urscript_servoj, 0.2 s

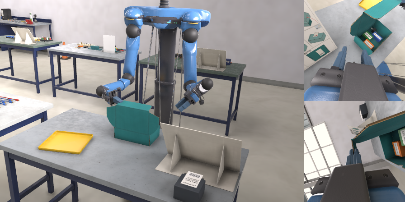R joints 13 4 89 85 -73 12, 565 -106 242, 50 86 -6, -15 1 -99, 2. L joints 29 11 106 52 -103 -65, 529 271 252, 44 -63 -64, -82 -57 0, 44. Torso joints 830. Base. Camera 2171 612 894, -90 -28 -34, -31 95 4
servoj([0.2186, 0.0715, 1.5586, 1.4855, -1.2687, 0.2158]) # right
rq_move(250) # right
servoj([0.5088, 0.1848, 1.8563, 0.9011, -1.7982, -1.1390]) # left
rq_move(137) # left
set_torso([0.830])
set_base([0.000, 0.000, 0.0000])

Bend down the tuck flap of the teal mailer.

servoj([0.2185, 0.0717, 1.5540, 1.4918, -1.2674, 0.2027]) # right
rq_move(174) # right
